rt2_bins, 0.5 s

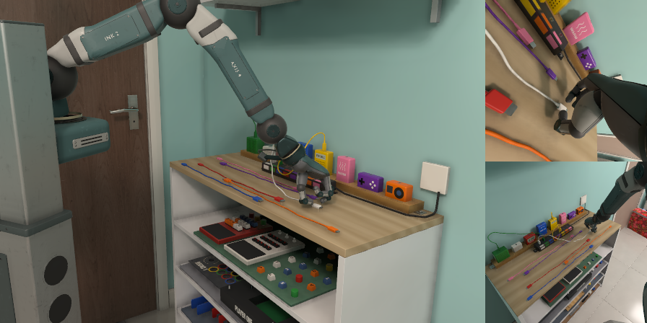R 342 -580 6, -20 -23 -95, 75 -66 0, 12, tips 17 28 106, 18 66 108, 6 44 74. Base. Camera -671 -816 376, 89 39 -24, 41 -91 1

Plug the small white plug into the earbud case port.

0 128 128 121 128 129 128 227 128 130 128 129 126 128 128 128 128 128 128 128
